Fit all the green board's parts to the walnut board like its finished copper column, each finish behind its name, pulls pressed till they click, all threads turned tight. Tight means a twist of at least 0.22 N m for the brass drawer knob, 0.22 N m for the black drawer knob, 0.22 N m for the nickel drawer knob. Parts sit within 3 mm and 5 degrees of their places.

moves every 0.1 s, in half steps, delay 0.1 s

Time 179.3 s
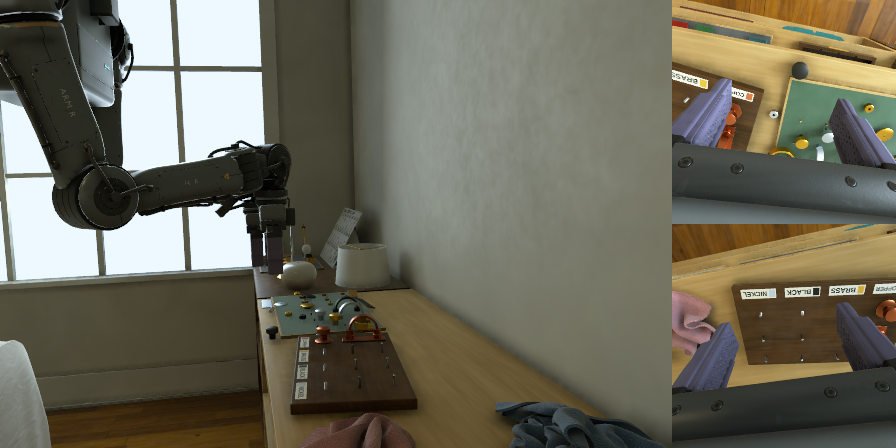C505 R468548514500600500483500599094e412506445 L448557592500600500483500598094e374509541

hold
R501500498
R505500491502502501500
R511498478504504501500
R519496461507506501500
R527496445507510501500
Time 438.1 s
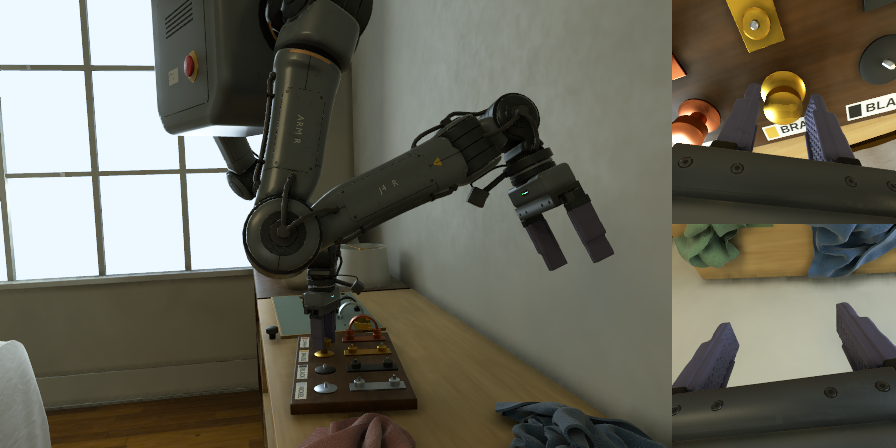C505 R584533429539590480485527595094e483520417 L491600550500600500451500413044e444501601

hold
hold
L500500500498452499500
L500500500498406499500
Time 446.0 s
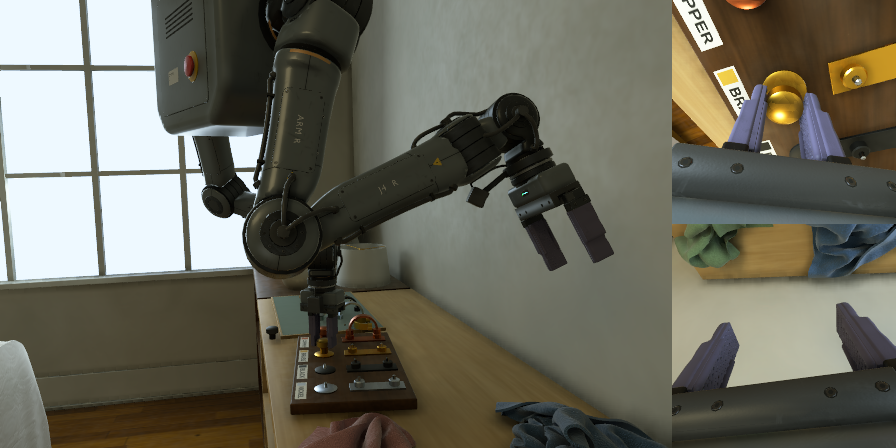C505 R584533428539590480485527595094e483520417 L491601550500600501590500456033e429511590

L500500500500504500513
hold
hold
hold
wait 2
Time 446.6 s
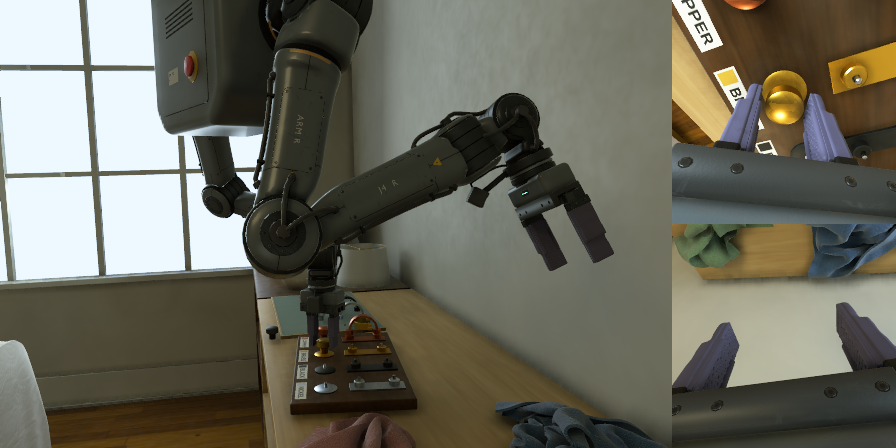C505 R584533428539590480485527595094e483520417 L491601550500600501589500455046e429511590

hold
hold
L502480501
L501460506
L496444527500494500500
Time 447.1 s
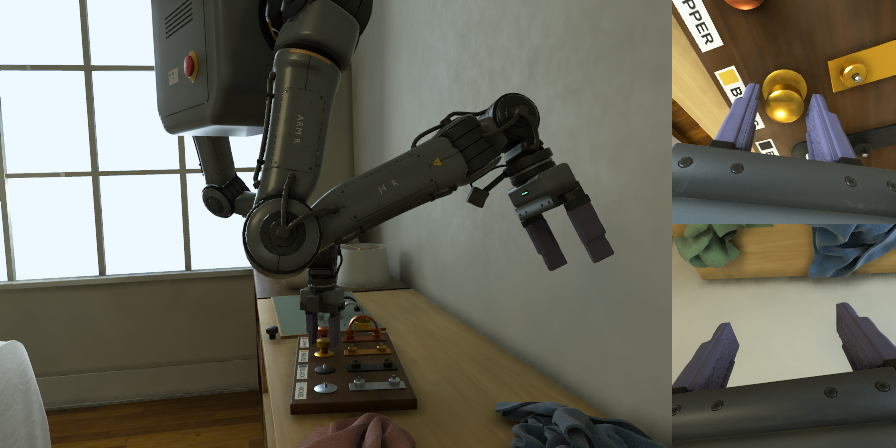C505 R584533428539590480485527595094e483520417 L491597550500600500589500454046e429511591

L488440555500488500504e493464549
L480466587500482500500e484440573
L474496613499476502500e461438566
L461512616497472500500
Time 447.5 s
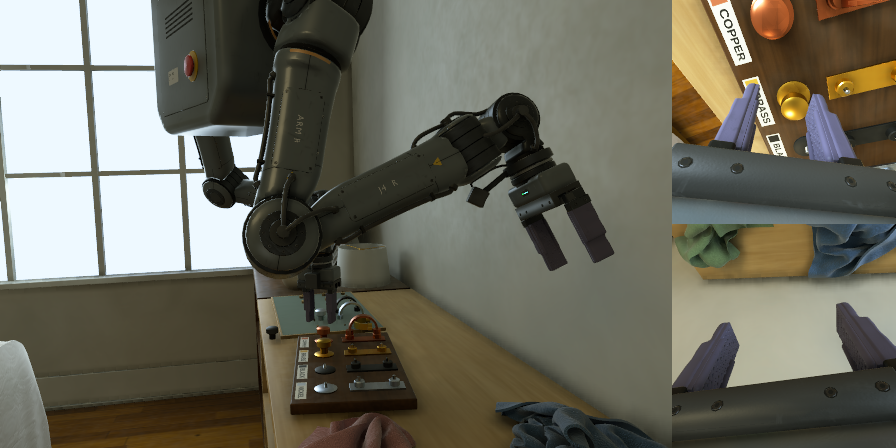C505 R584533429539590480485527595094e483520417 L488588565500600501593500464050e424500603

L448516610498470499500
L432516602500472500500e420456522
L418516590500472500500
L409516575500474500500
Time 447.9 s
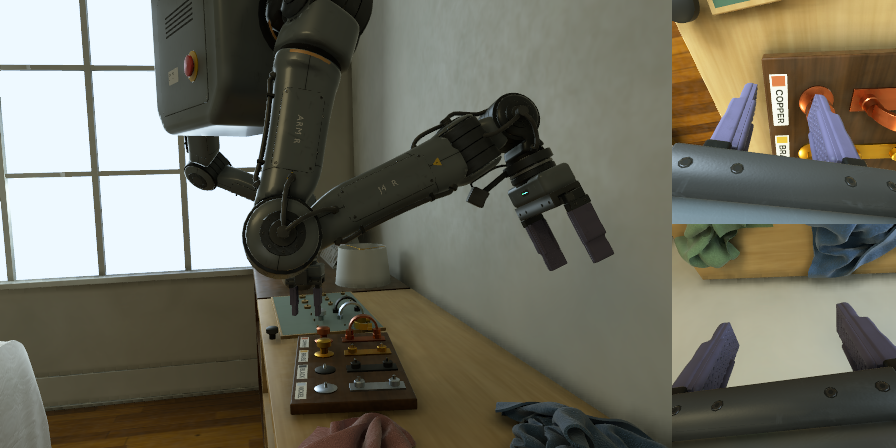C505 R584533429539590480485527595094e483520417 L475592589500600500599500486050e407490609

L408516564501476498500
L424524549501480498500
L444532534500486500500
L472534518500492500500
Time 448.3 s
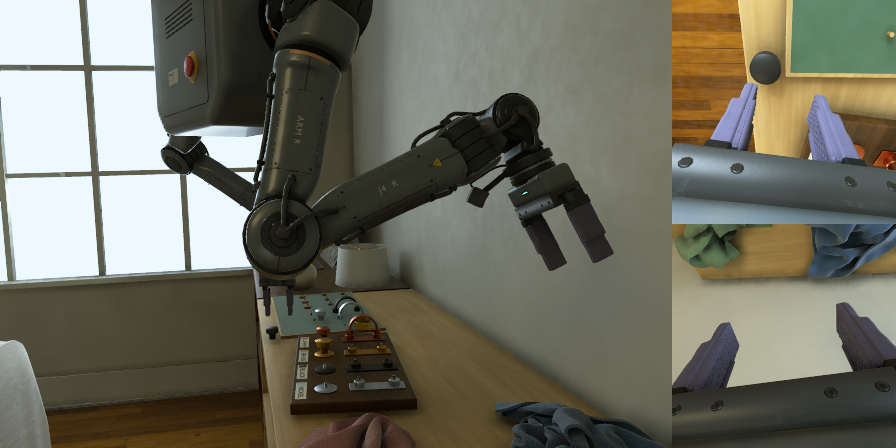C505 R584533429539590480485527595094e483520417 L457596602500600500600500503050e396481610

L491530505
L498518499
hold
hold
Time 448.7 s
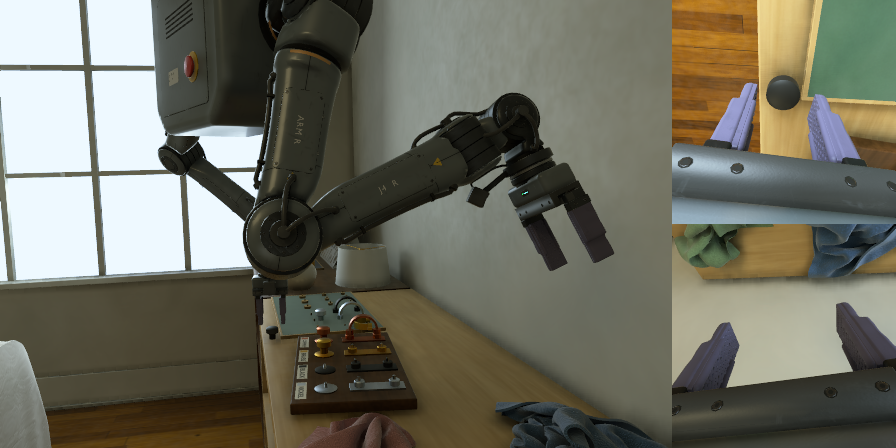C505 R584533428539590480485527595094e483520417 L454602603501600500600500505050e396483609

hold
L501512498
L501522498
L500524497
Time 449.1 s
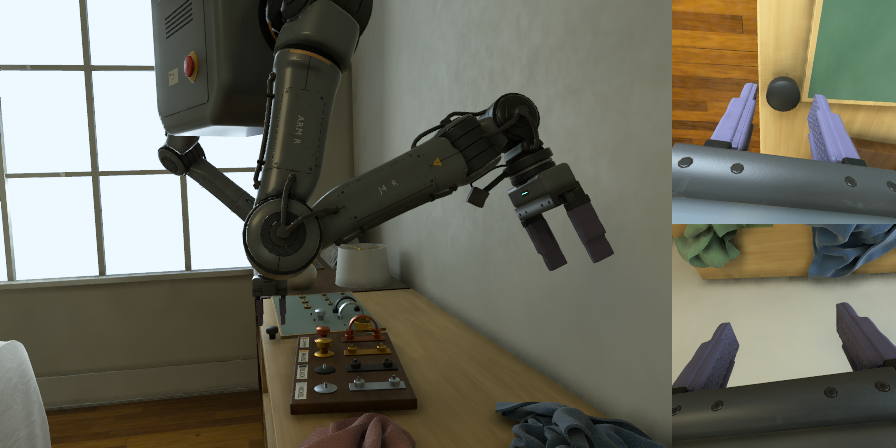C505 R584533429539590480485527595094e483520417 L454603603500600500600500505050e397485608

L500524500
L499522502
L500516500
L500508500
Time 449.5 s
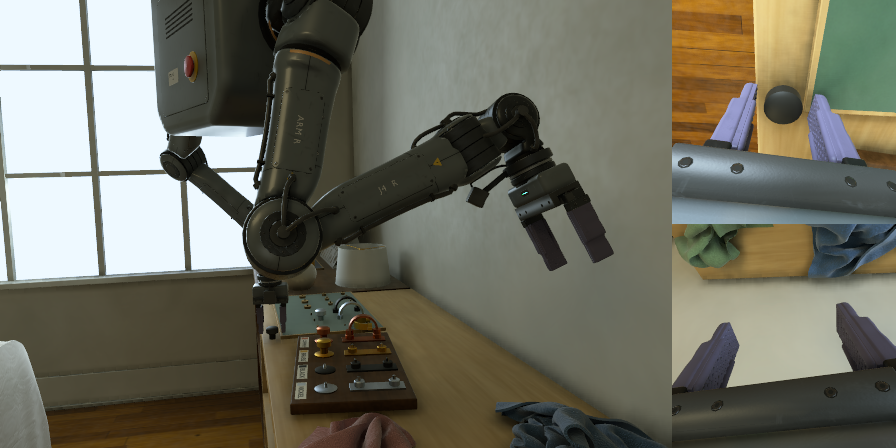C505 R584533428539590480485527595094e483520417 L454608603500600500600500505050e398488607

L500504500
hold
L500500500500500500460
L500500500500500500460
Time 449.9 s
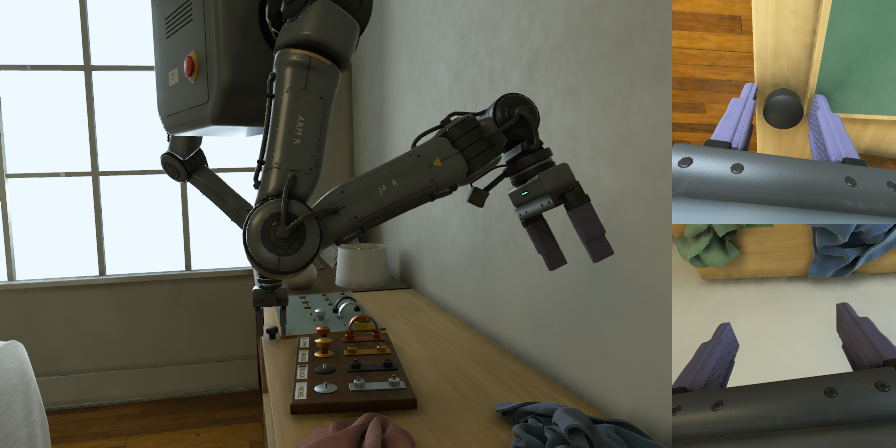C505 R584533428539590480485527595094e483520417 L454609603500600500600500505050e398488607

L500500500500500500460
hold
hold
L500498500500500500460
L500500500500500500490
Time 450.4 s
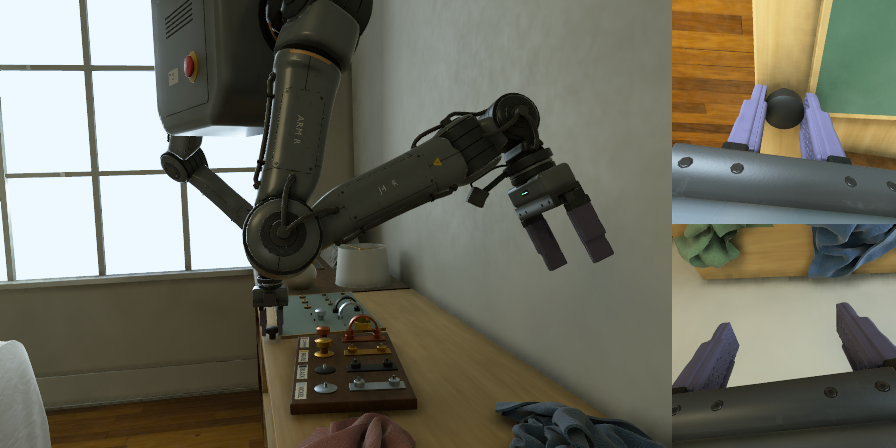C505 R584533428539590480485527595094e483520417 L454609603500600500600500505033e398488607

L500500500500500500490
L500498500500500500490
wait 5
L502480501
L504458498
L516432490
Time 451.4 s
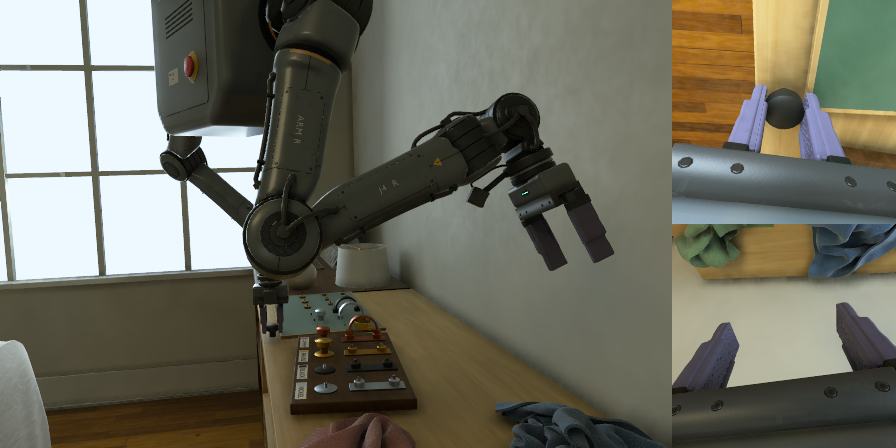C505 R584533428539590480485527595094e483520417 L455605603500600500600500505033e397485608

L534418474
L561430454
L583454437
L596476424
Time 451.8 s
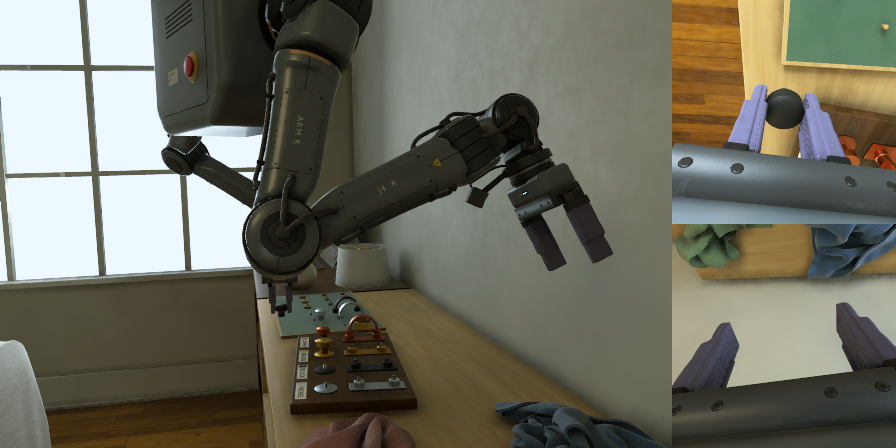C505 R584533429539590480485527595094e483520417 L467590594501600500600499505033e401486609

L597490417
L588496409
L574496401
L558496389e580546462
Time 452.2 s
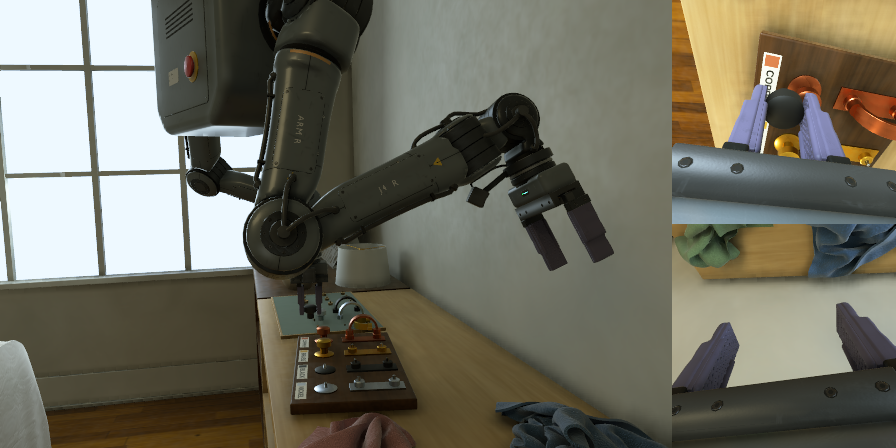C505 R584533428539590480485528595094e483520417 L486589573500600500600500505033e420501602

L541498381e587526476
L524496380e592510485
L511496377e595504485
L501498379e599500478
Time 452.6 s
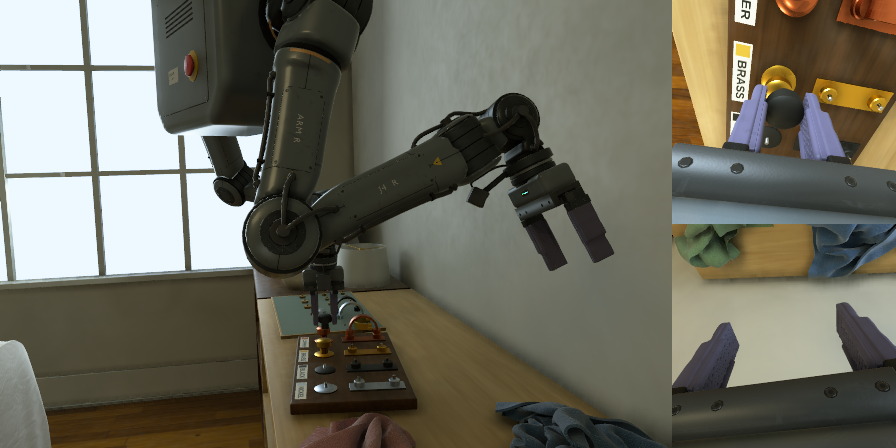C505 R584533429539590480485527595094e483520417 L493588546501600500600499505033e440505597

L498502387e599498471
L497520412e575502469
L499538442e537512468
L497540472
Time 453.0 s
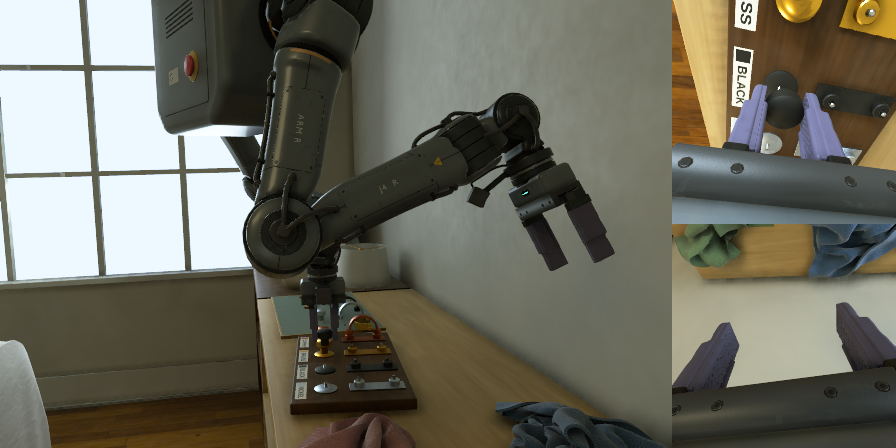C505 R584533428539590480485528595094e483520417 L492593527500600500600500505033e456506590

L498530490
L500516500
hold
hold
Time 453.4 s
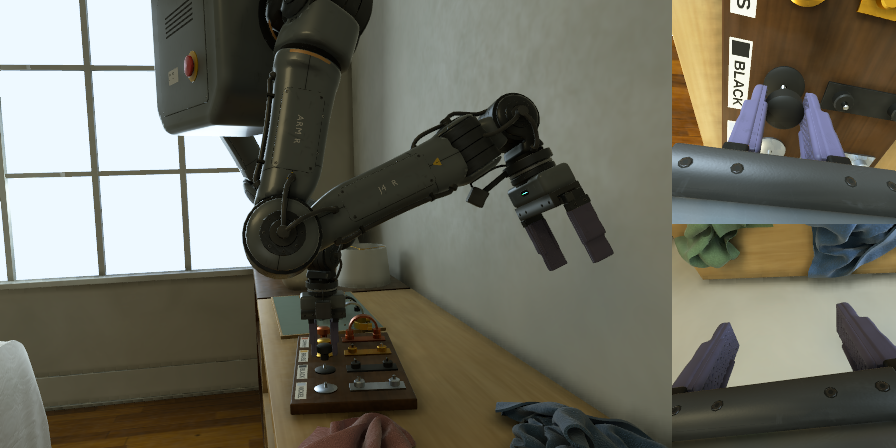C505 R584533428539590480485527595094e483520417 L492597526500600500600500505033e456507589

hold
L500502500
L500504500
L500508500
L500508500
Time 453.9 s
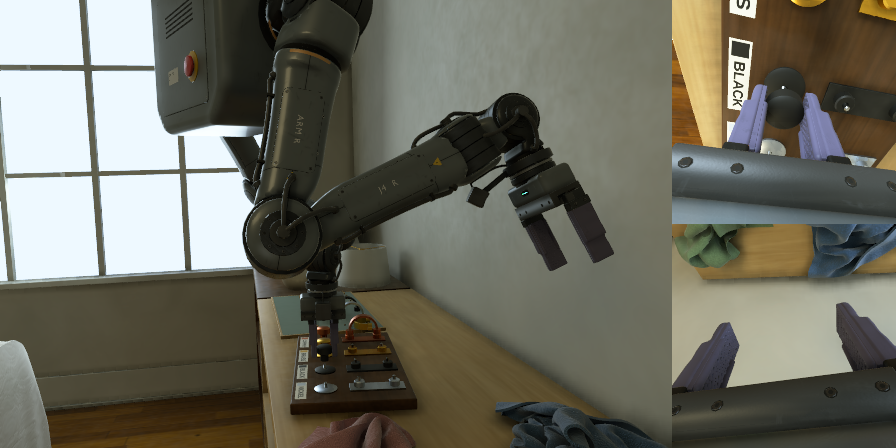C505 R584533428539590480485527595094e483520417 L492598526500600500600500505033e455507589

L500508500
L500508500
L500508500
L500508500
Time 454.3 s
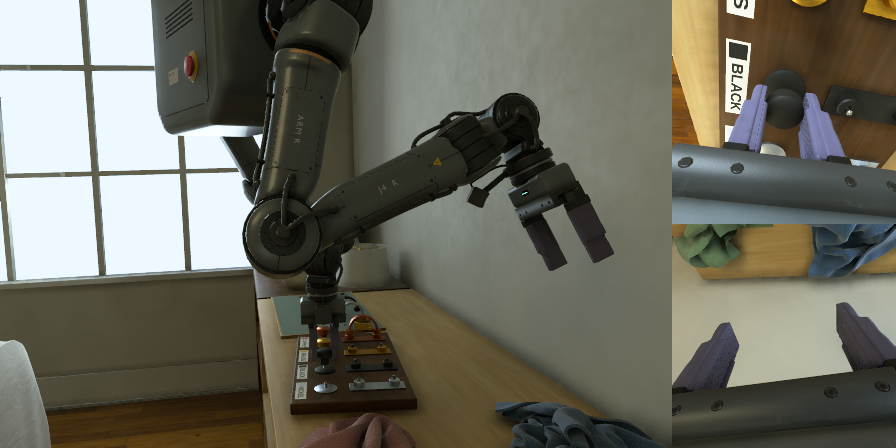C505 R584533428539590480485527595094e483520417 L492600525500600500600500505033e455507588

L500506500
hold
hold
L500500500500546500500
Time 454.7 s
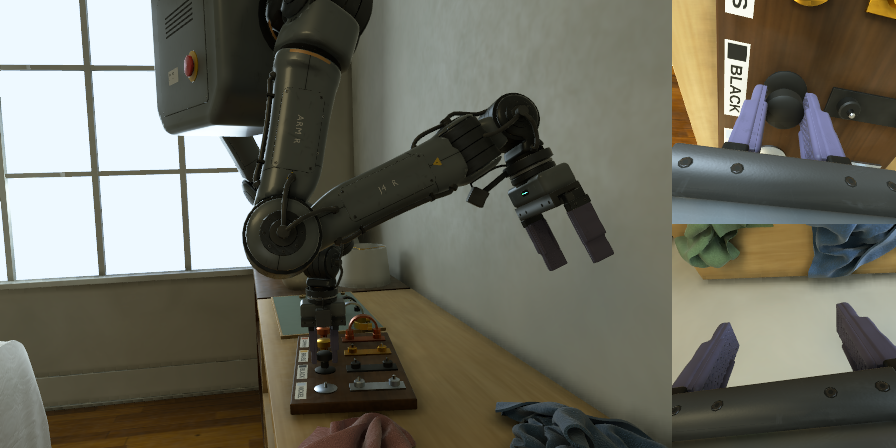C505 R584533428539590480485527595094e483520417 L492601525500600500600500505033e455508588

L502500501500592500500
L502500501500604500500
L502500501500604500500e553464508
L503500500500606500500
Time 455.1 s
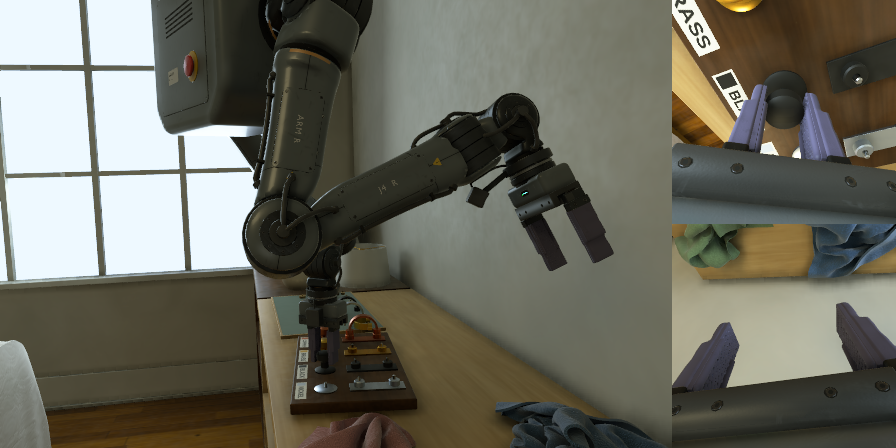C505 R584533428539590480485527595094e483520417 L492601525500600500577500436033e465501590

L503500500500606500500
L503500500500604500500
L503500500500604500500
L503500500500604500500e554462488
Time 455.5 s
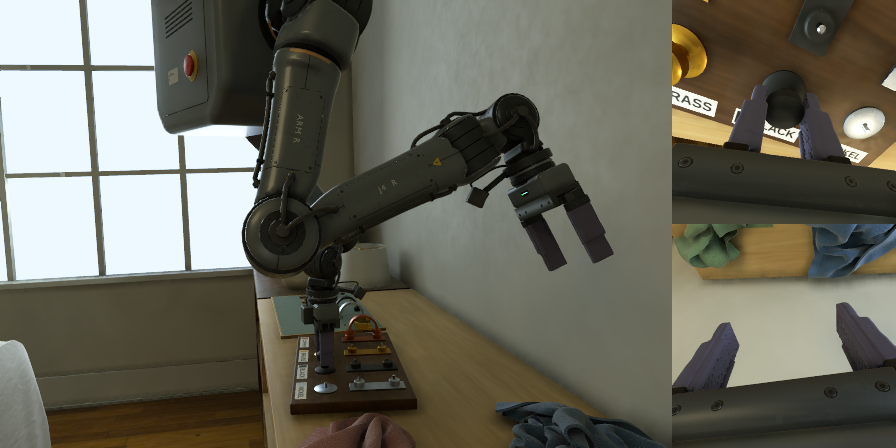C505 R584533429539590480485527595094e483520417 L492601525500600500506500400033e476493589

L503500500500606500511e547466487
L503500500500606500500e522484492
L504500498500598500500e498502499
L504500498500560500500
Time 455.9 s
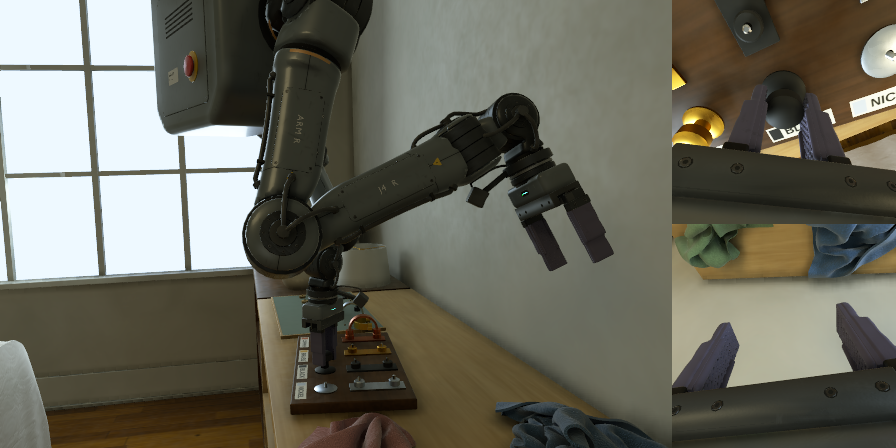C505 R584533429539590480485527595094e483520417 L492601525499600500433500426033e482490587

hold
hold
hold
hold
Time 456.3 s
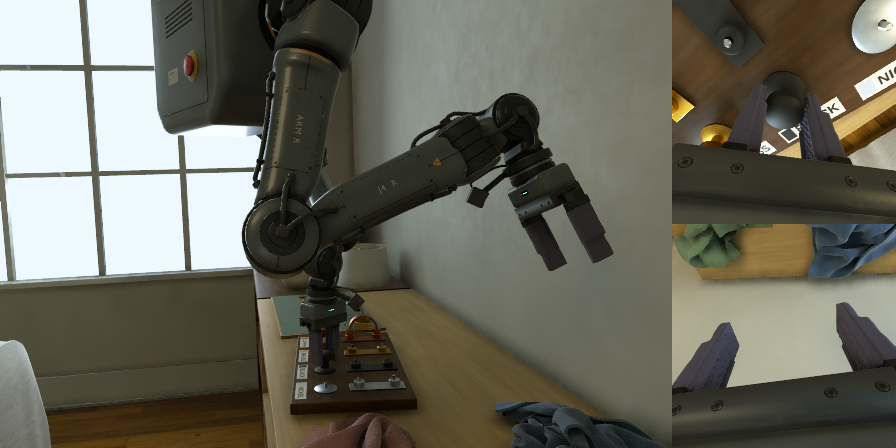C505 R584533428539590480485527595094e483520417 L493601525500600500427500432044e482489587

L498500499500500500500
hold
hold
hold
L500500500500454500500
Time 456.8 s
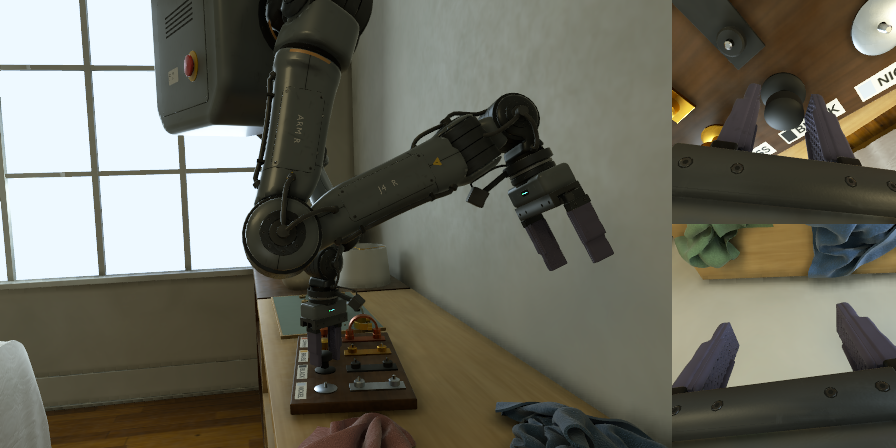C505 R584533428539590480485527595094e483520417 L492601525500600500427500432044e482490587

L500500500500410500500
L497500500500396500500
L500500500500394500500
L500502500500394500500
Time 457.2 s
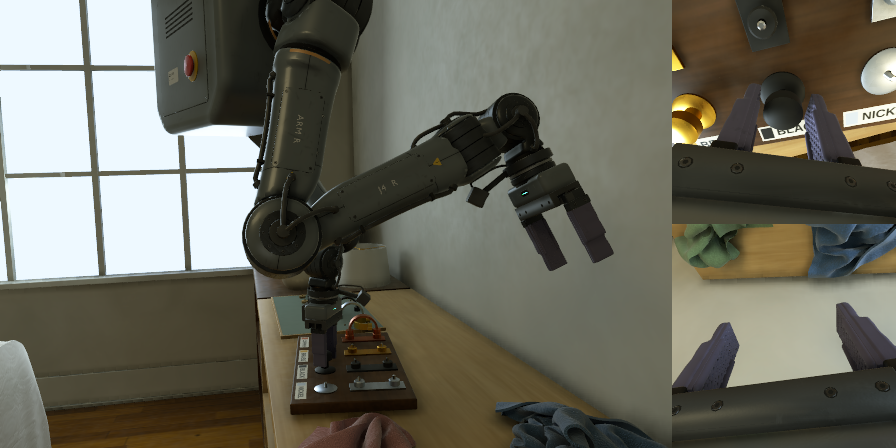C505 R584533429539590480485527595094e483520417 L492601525499600500483500402044e472497590

L500502500500394500500
L500500500500396500500
L500500500501396498500
L500500500501394498500
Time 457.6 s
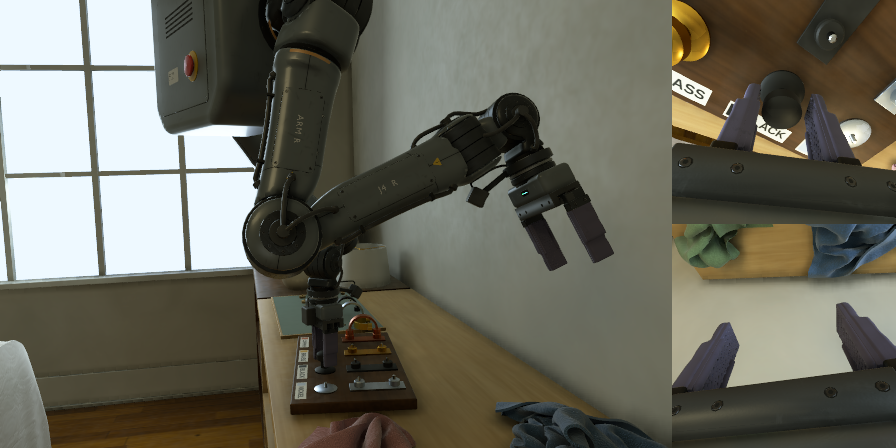C505 R584533429539590480485527595094e483520417 L492601525500600499560499420044e460505589

L500500500500396500500
L500500500500396500500
L500500500500394500500
L500502500500394500500
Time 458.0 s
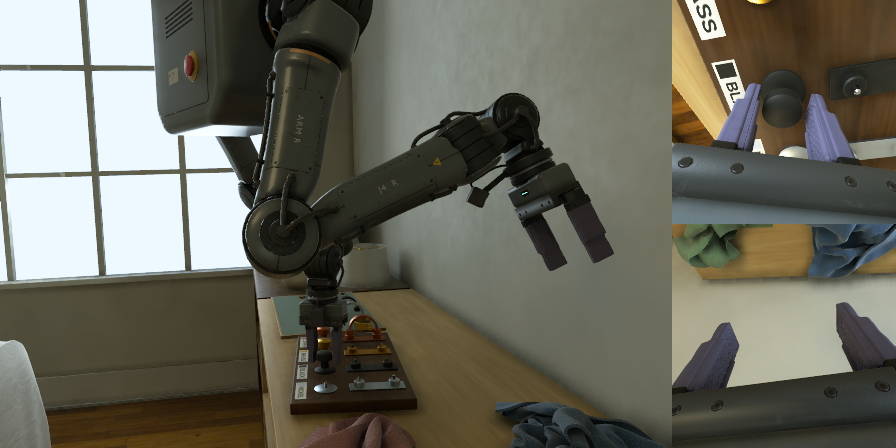C505 R584533429539590480485527595094e483520417 L492601525500600500599500489044e448512585

L500502500500396500500
L500500500500396500500
L500498500500396500500
L498500499501394498500
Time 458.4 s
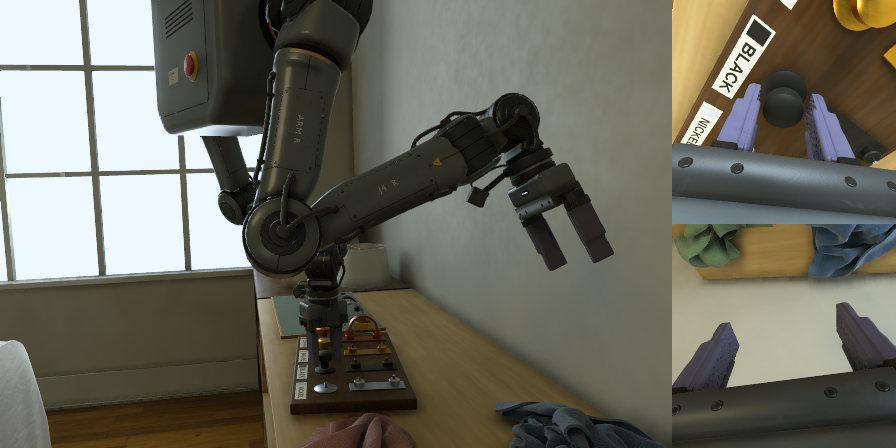C505 R584533428539590480485527595094e483520417 L492601525500600500576500565044e437518577

L500500497501394498500e451520459
L500500500500396500500
L502500501500396500500
L498500499500396500500
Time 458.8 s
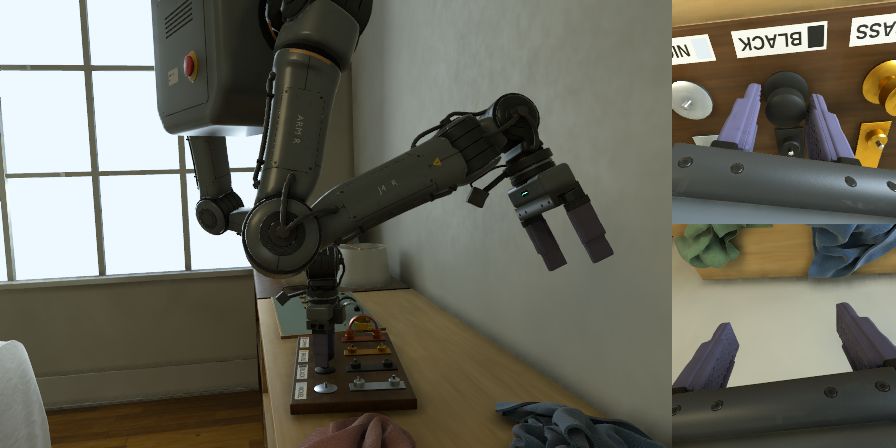C505 R584533428539590480485527595094e483520417 L492601525500600500505500600044e425522567

L498500499500396500500
L500500500501394498500
L503498500501396498500e468500473
L501498498501396498500
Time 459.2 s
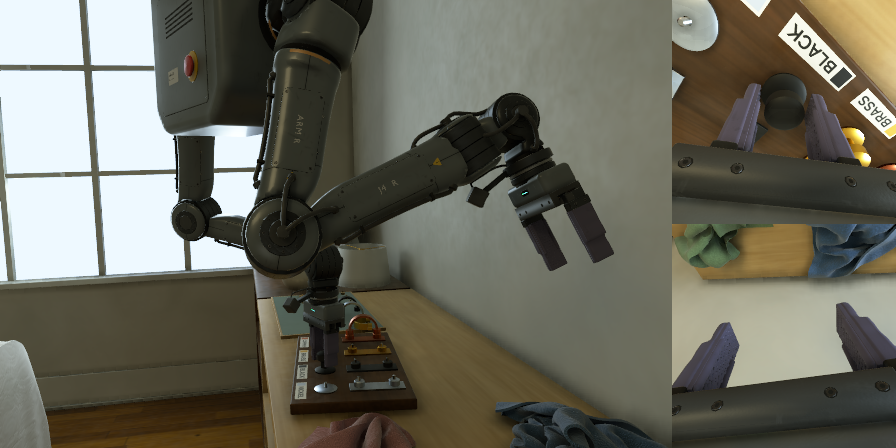C505 R584533428539590480485527595094e483520417 L492601525499600500430499572044e415523558

L500500500501396498500
L498500499500396500500
L500500500500396500500
L503500500501396498500
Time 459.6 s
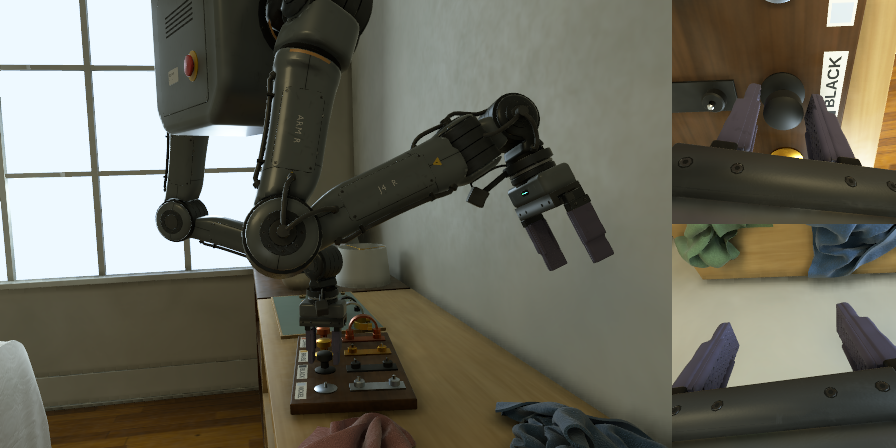C505 R584533429539590480485527595094e483520417 L492601525499600500400499498044e409523551

L501498498501398498460
L500498500501398498460
L500500500501404498460
L500500500500440500500
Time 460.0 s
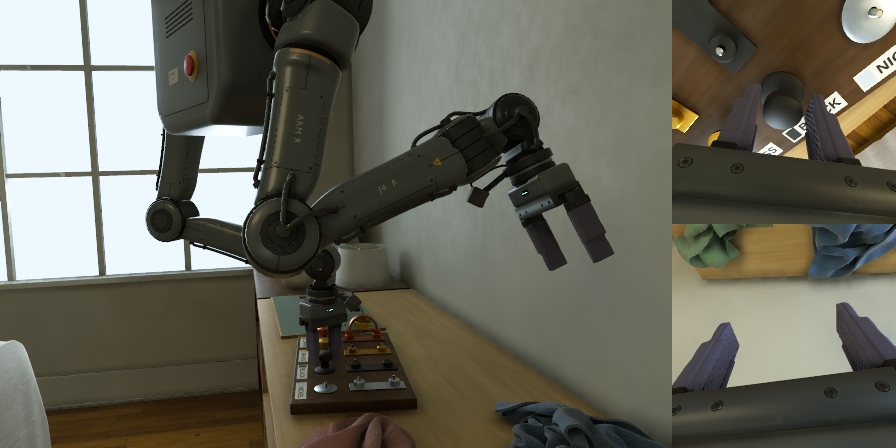C505 R584533428539590480485527595094e483520417 L492601525500600499432499427044e407523545

L500500500502480501460
hold
hold
hold
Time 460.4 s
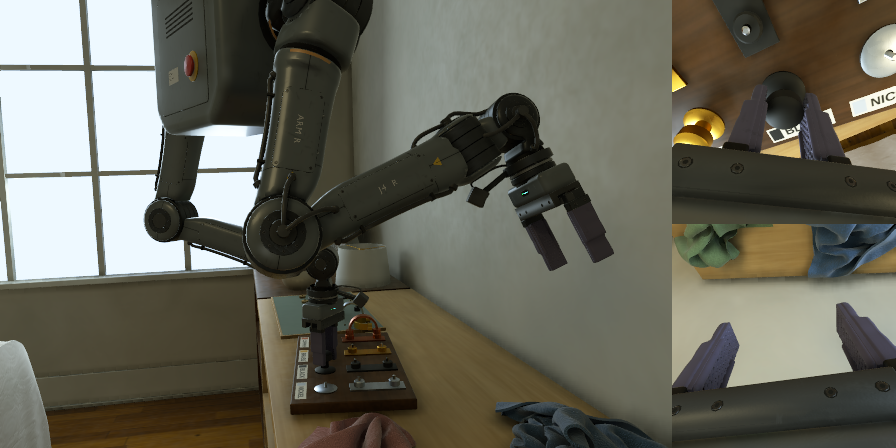C505 R584533429539590480485527595094e483520417 L492601525500600500446499416033e407523545

hold
L498500499500546500500
L498500499500592500500
L498500499500606500500
L498500499500604500500
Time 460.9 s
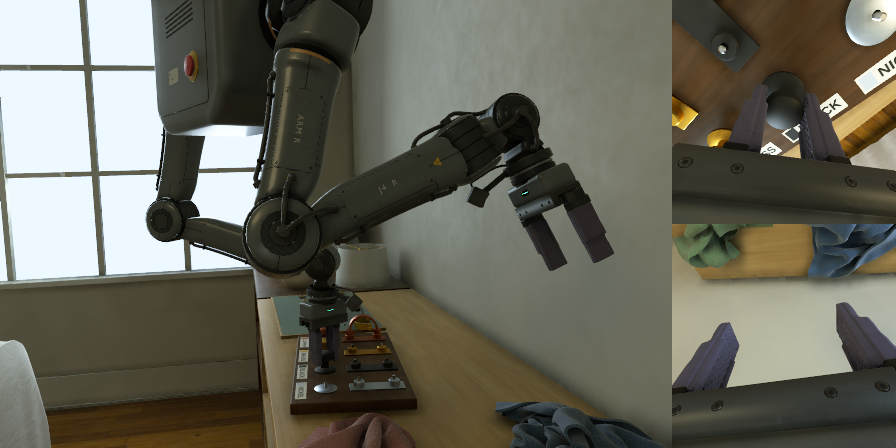C505 R584533429539590480485527595094e483520417 L492601525500600500410499456033e408523548

L500500500500604500500
L500500500500600500500
L500500500500574500500
L500500500500546500500
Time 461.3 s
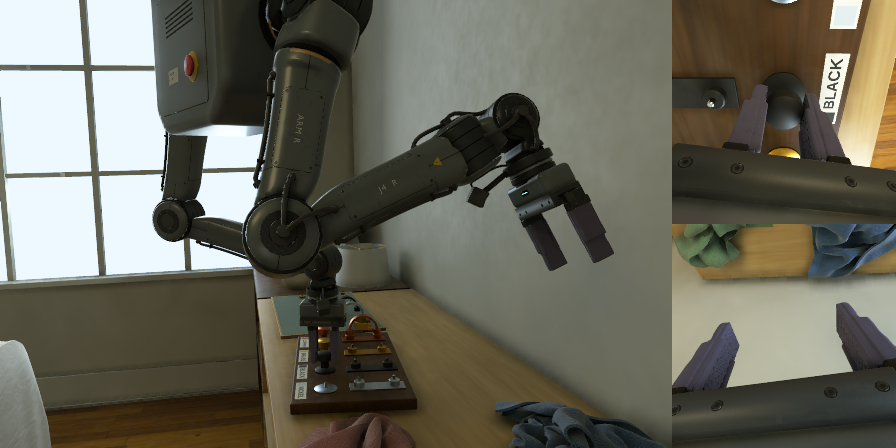C505 R584533429539590480485527595094e483520417 L492601525499600500403499526033e410523553

L500500500500536500500
L500500500500534500500
L500500500500534500500e514502514
L500500500500538500500
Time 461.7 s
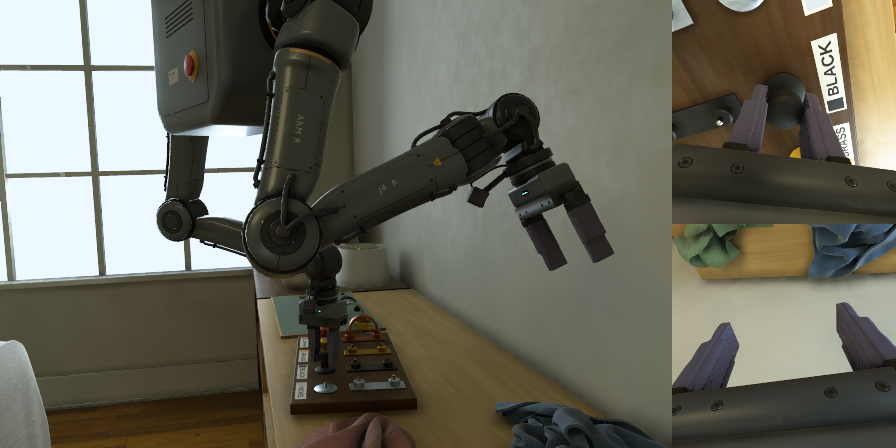C505 R584533428539590480485527595094e483520417 L492601525499600500414499552033e412523555

L501500498500564500500
L501500498500586500500
L501500498500572500500
L501500498500548500500
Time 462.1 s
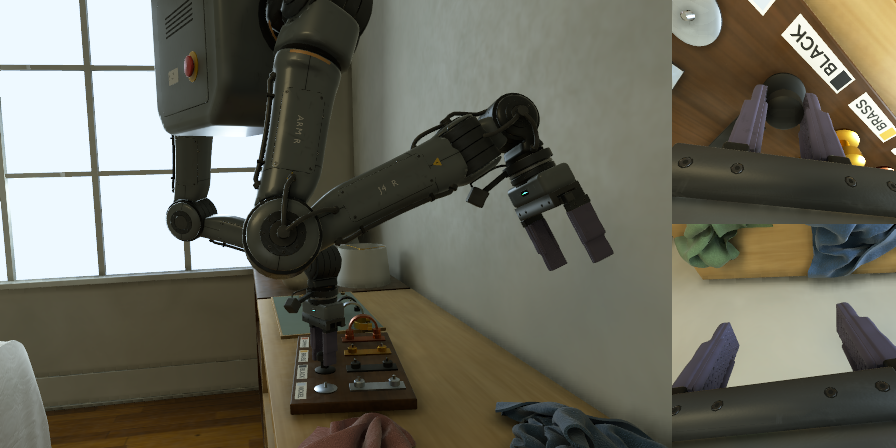C505 R584533429539590480485527595094e483520417 L492601525500600500452499588033e416523560

L501500498500536500500
L501500498500534500500
L501500498500534500500
L501500498500540500500
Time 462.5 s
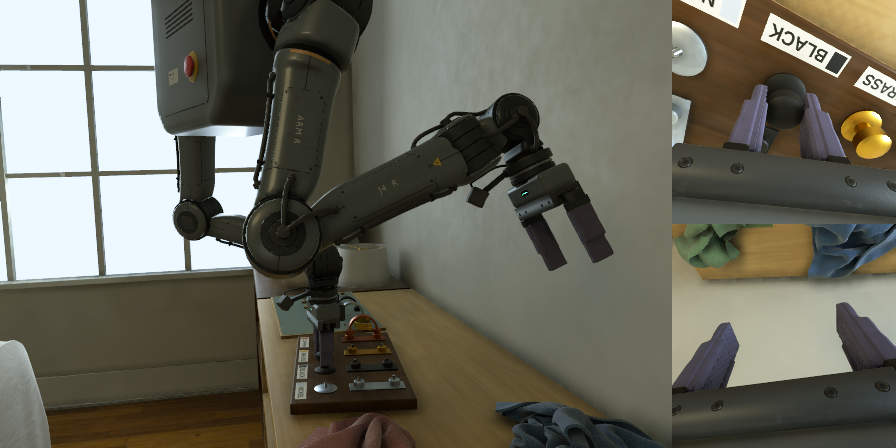C505 R584533429539590480485527595094e483520417 L492601525500600501478499598033e419523562

L501500498500564500500e534494534
L503500497500590500500
L503500497500602500500
L503500497500600500500
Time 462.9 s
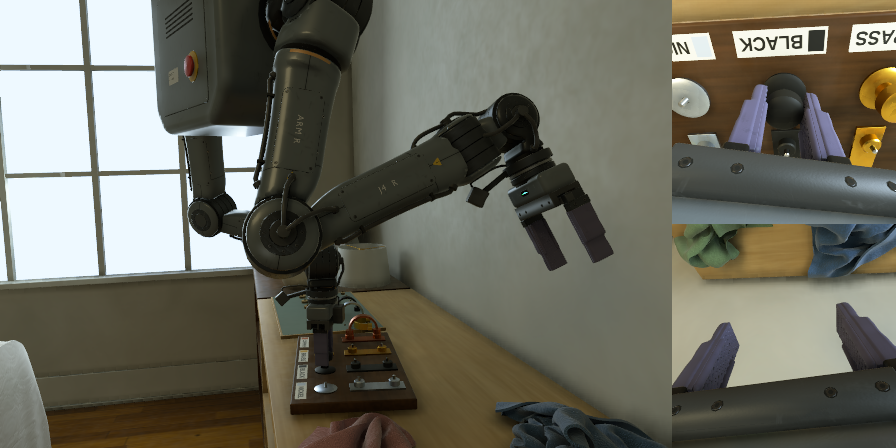C505 R584533429539590480485527595094e483520417 L492601525500600501539500592033e428521571

L503500497500576500500
L503500497500548500500
L503500497500536500500
L503500497500534500500
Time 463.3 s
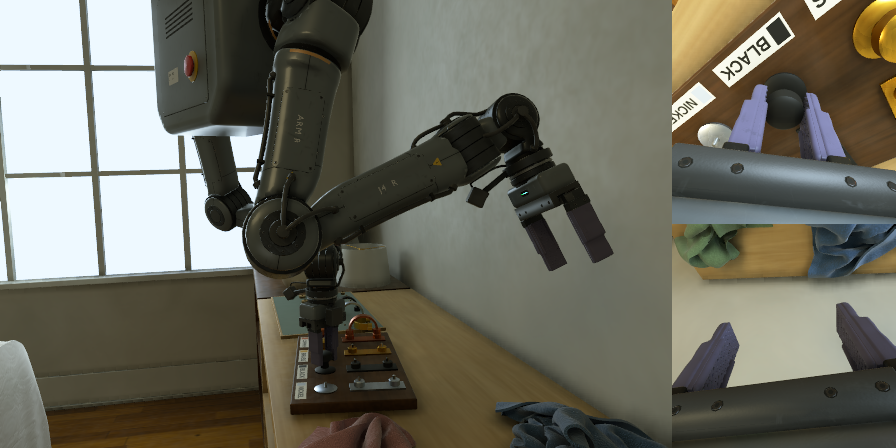C505 R584533429539590480485527595094e483520417 L492601525500600501575500566033e435518576

L501500496498534499500
L501500496498540499500
L501500496500564500500
L501500496500590500500e551476532
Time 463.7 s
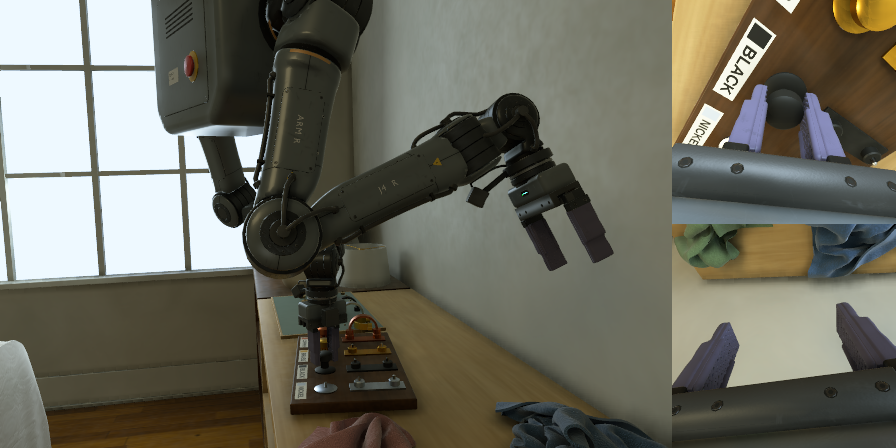C505 R584533429539590480485527595094e483520417 L492601526500600500594500534033e440516580

L501500496500602500500
L501500496500604500500
L501500496500604500500
L501500496500600500500
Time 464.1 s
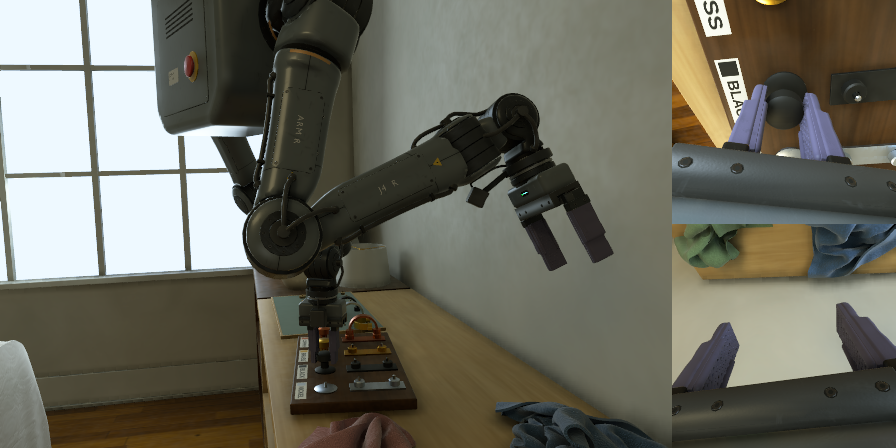C505 R584533429539590480485527595094e483520417 L492601526501600500590500456033e452510587

L498500496500574500500
L498500496500548500500
L498500496500536500500
L498500496500534500500
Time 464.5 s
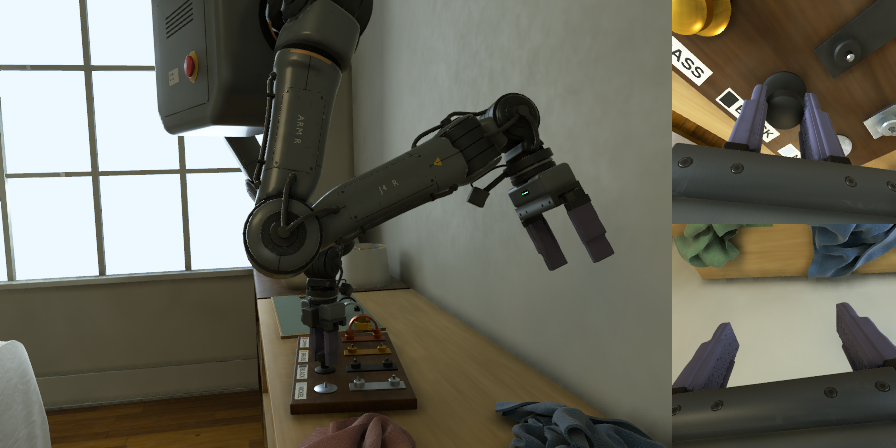C505 R584533429539590480485527595094e483520417 L492601525501600500562500421033e458506589

L498500496500534500500
L498500496500538500500
L498500496500564500500
L498500496500586500500
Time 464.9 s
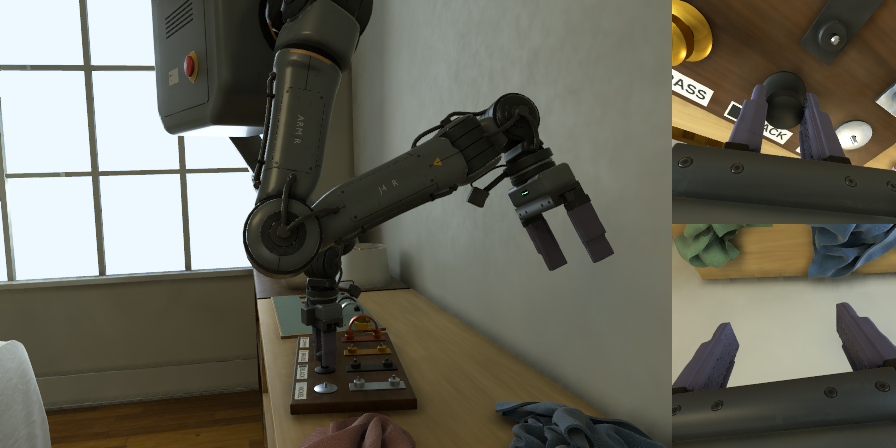C505 R584533429539590480485527595094e483520417 L492601525500600500529500404033e463503590

L498500496500572500500
L497500497500546500500
L497498497500536500500
L498498499500534500500
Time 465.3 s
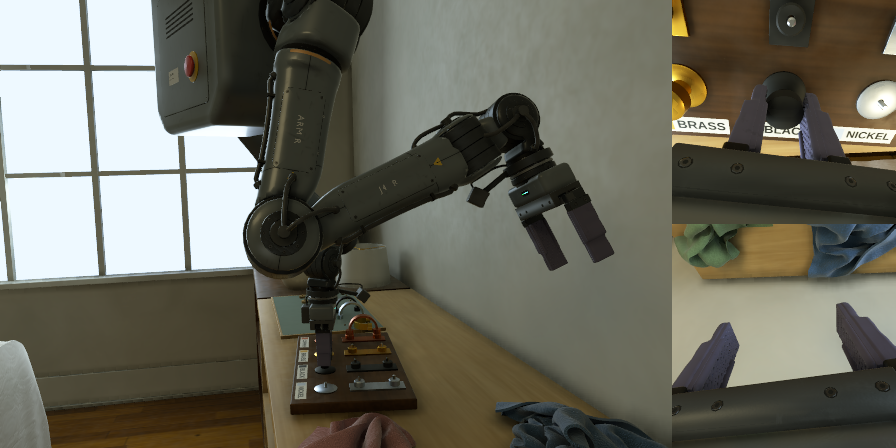C505 R584533429539590480485527595094e483520417 L492601525500600500486500401033e469499590

L498498499500534500500
L498498499500540500511
L498498499500564500500
L498498499500582500500
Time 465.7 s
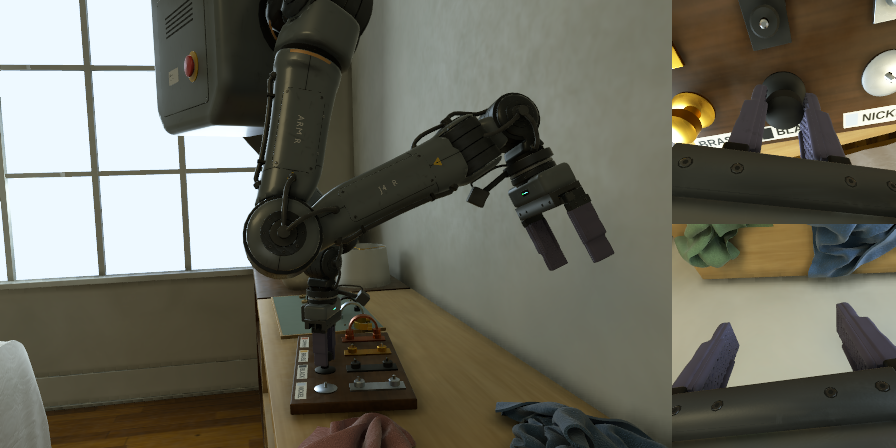C505 R584533429539590480485527595094e483520417 L492601525500600499451499413033e474495590

L498498499500556500500
L501500498500520500500
hold
hold
